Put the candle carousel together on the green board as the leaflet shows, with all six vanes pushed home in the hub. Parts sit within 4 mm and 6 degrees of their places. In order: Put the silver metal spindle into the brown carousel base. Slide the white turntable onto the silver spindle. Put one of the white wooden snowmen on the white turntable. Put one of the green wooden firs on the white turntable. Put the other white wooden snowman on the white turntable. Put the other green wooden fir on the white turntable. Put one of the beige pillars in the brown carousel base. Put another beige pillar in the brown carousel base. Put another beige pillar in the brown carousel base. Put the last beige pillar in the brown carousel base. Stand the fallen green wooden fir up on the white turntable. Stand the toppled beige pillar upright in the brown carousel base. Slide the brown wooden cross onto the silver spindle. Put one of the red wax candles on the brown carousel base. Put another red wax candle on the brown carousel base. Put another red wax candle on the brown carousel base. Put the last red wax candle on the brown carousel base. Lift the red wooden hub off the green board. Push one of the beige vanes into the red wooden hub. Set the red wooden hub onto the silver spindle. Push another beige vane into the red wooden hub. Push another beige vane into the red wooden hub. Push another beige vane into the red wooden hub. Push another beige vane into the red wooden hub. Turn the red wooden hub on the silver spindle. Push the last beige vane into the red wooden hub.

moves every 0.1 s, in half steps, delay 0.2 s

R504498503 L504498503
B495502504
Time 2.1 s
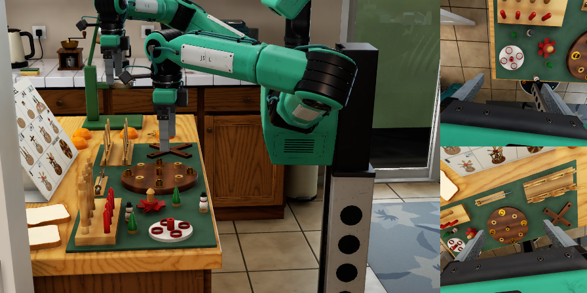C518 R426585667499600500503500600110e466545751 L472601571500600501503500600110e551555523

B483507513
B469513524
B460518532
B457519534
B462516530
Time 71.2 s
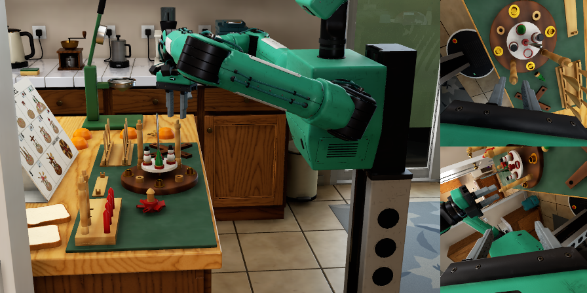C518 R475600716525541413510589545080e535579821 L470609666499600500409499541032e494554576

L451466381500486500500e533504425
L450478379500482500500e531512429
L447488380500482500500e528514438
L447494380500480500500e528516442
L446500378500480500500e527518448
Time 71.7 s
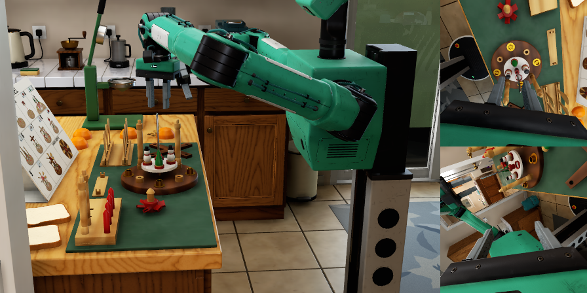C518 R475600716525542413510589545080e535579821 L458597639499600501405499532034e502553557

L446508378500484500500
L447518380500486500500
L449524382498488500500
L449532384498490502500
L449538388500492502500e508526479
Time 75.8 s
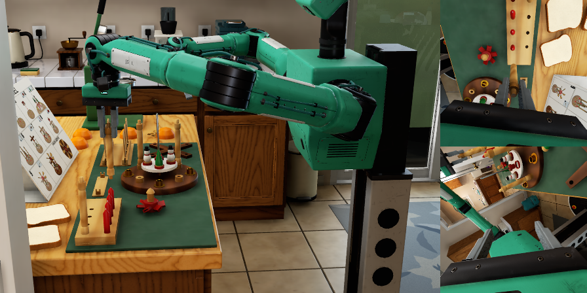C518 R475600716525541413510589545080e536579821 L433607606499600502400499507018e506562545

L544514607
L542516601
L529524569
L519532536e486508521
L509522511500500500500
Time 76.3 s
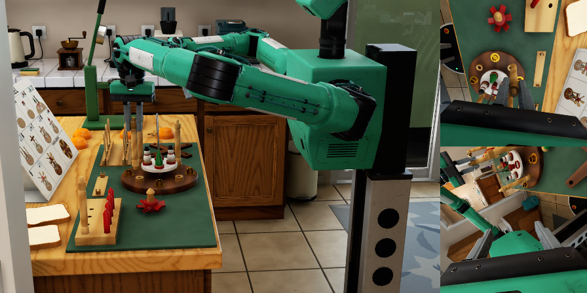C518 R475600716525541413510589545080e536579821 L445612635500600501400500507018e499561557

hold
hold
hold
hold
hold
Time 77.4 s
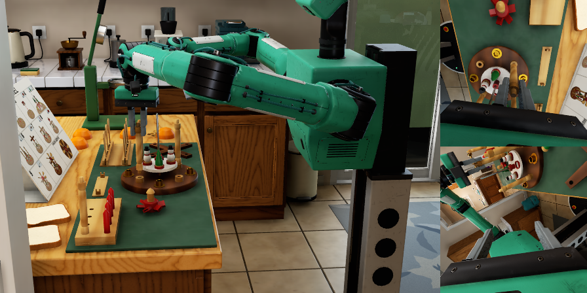C518 R475600716525541413510589545080e536579821 L446616638500600501400500507018e497562559

L500506500
L500510500
L502510498
L504510498
L502510498
L502510498
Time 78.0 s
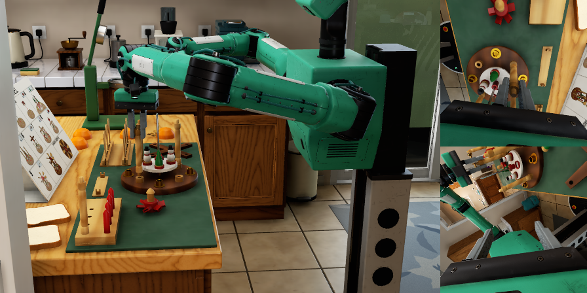C518 R475600716525541413510589545080e536579821 L445618638500600501400500507018e497563560

L502510498
L502510498
L504508498
L504506496
hold
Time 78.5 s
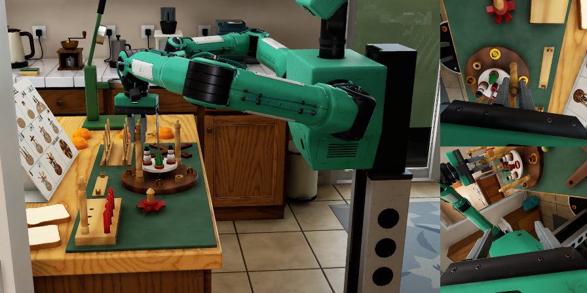C518 R475600716525541413510589545080e536579821 L445621638500600501400500507018e496565559

hold
hold
L502502498500500500513
hold
hold
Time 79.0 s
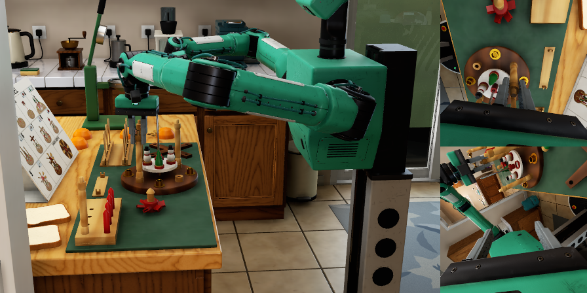C518 R475600716525541413510589545080e536579821 L446622638500600501400500507018e496565559

hold
L502488498
L502452498
L501420494
L495430469500500500503e515472491
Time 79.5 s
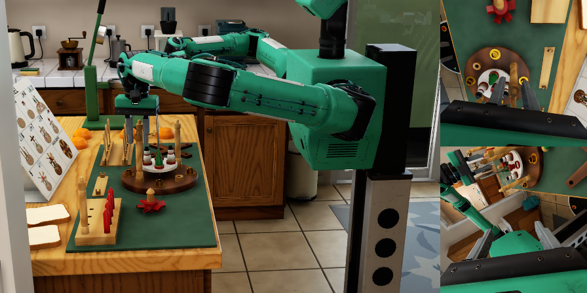C518 R475600716525541413510589545080e536579821 L445621638500600501400500507031e496565559

L488460437e521486472
L480488402e527506450
L474502381e530516443
L470506372e532520443
L472506375e529520451
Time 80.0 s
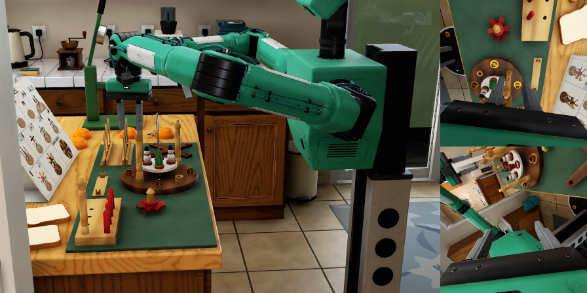C518 R475600716525541413510589545080e535579821 L442609622500600501400499507034e502560553

L472506379e528518457
L470508376
L470508376
L472508375
L474506377e516512479
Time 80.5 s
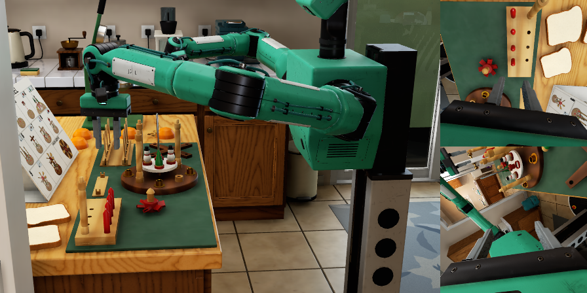C518 R475600716525541412510589545080e536579821 L433611588500600502400499507034e511565539

L475506383e507508489
L479502404e500506496
L487502432
L493500465
L499500488
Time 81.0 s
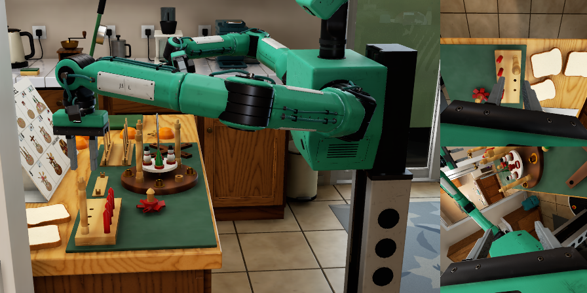C518 R475600716525542413510589545080e536580821 L425613558499600502400499507034e515569533

hold
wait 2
L502498500
L502498502
hold
hold
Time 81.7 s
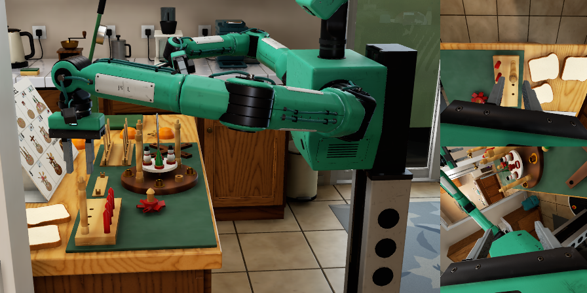C518 R475600716525542413510589545080e536579821 L425613556499600502400499507034e515569532

hold
L504520500
L504542500500500498500
L502548500
L502544500
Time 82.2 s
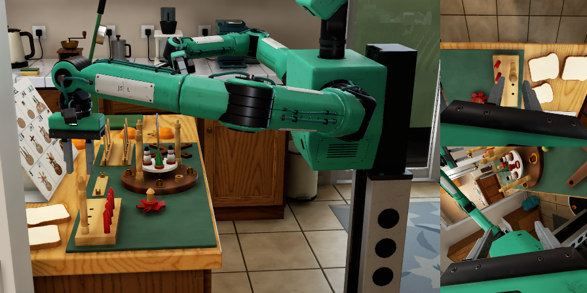C518 R475600716525542413510589545080e536579821 L425615556499600502400499507034e515570532

L504532500
L504518500500500500475
L502506500
L502500500
hold
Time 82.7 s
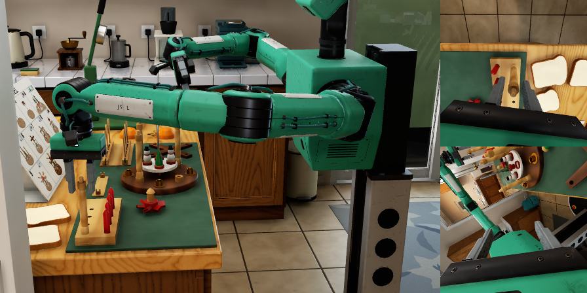C518 R475600716525542413510589545080e536579821 L425625556500600502400500507024e515575531

L502496500
L502476500
L504454504
L507444527500502502500e495474512
L513446554500506502500e492470515
L520446580500508500500e488470521
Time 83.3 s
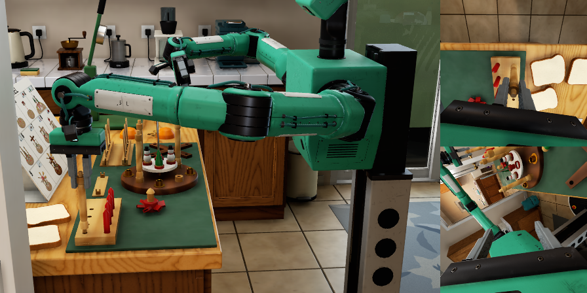C518 R475600716525542413510589545080e536579821 L425620556500600502400500507018e515573532

L524446599502508500500e486472525
L530454607502510500500e483476527
L538464608500510500500e481482526
L548484603500508498500e486486521
L560500602502508498500e490488515
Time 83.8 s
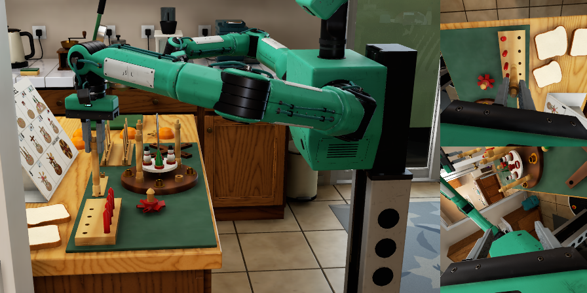C518 R475600716525542413510589545080e536580821 L430607579499600502401499515018e513565536

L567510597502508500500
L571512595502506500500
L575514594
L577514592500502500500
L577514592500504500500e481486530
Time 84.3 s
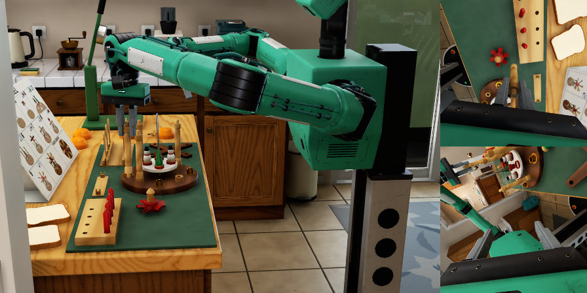C518 R475600716525542413510589545080e536579821 L446607607500600502402499522018e511562540

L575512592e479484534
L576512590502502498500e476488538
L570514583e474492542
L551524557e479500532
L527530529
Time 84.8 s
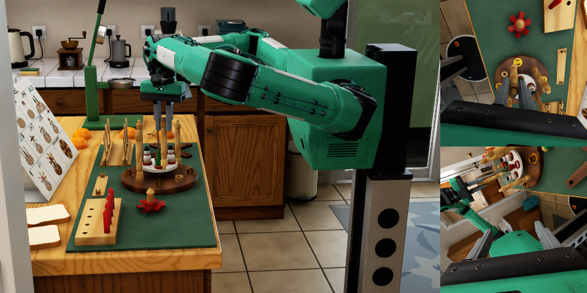C518 R475600716525541413510589545080e536579821 L466611632500600501403500524018e506558548

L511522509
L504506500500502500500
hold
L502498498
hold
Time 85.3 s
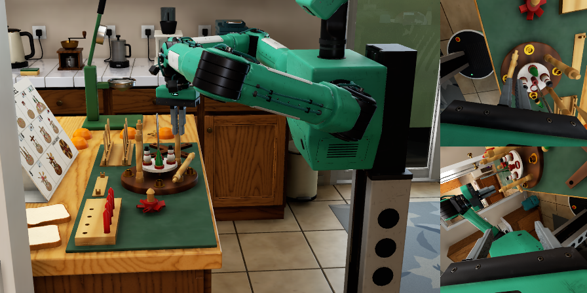C518 R475600716525542413510589545080e535579821 L473616641500600501403500524007e503559552

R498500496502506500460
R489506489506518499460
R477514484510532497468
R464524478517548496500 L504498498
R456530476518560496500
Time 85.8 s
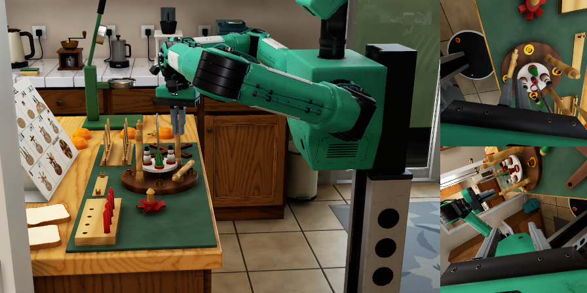C518 R474601715520543412513588546046e536580821 L473616641500600501403500525007e503559552

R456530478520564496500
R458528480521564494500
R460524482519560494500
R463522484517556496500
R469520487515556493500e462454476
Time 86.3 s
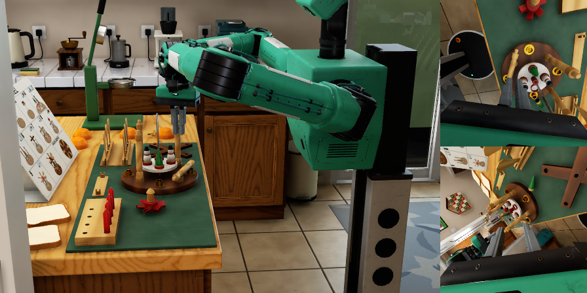C518 R462609710477558422542578546036e538578822 L473616641500600501403500525007e503559552

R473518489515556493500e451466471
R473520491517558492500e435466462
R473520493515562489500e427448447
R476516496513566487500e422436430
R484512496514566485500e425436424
